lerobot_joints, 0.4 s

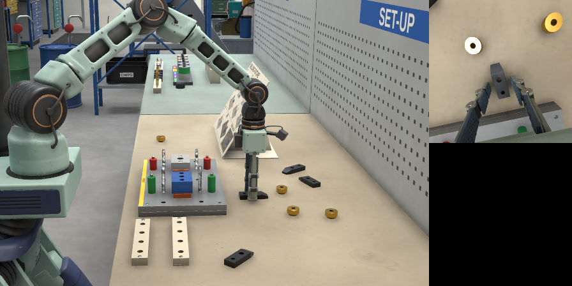R joints -40 53 -27 84 29 49 4, 556 223 25, 0 0 -100, 0 -100 0, 50. Torso joints 347. Base. Camera 312 -1302 630, 9 95 -29, 100 -9 1
{"j1.pos": -40.4, "j2.pos": 53.5, "j3.pos": -26.8, "j4.pos": 84.5, "j5.pos": 28.9, "j6.pos": 49.1, "j7.pos": 3.5, "grip.pos": 36, "t1.pos": 347.2, "forward.pos": 0.0, "left.pos": 0.0, "turn_left.pos": 0.0}

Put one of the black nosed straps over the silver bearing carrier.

{"j1.pos": -40.3, "j2.pos": 53.6, "j3.pos": -26.8, "j4.pos": 84.4, "j5.pos": 29.0, "j6.pos": 48.8, "j7.pos": 3.5, "grip.pos": 12, "t1.pos": 347.3, "forward.pos": -0.1, "left.pos": 0.2, "turn_left.pos": 0.0}
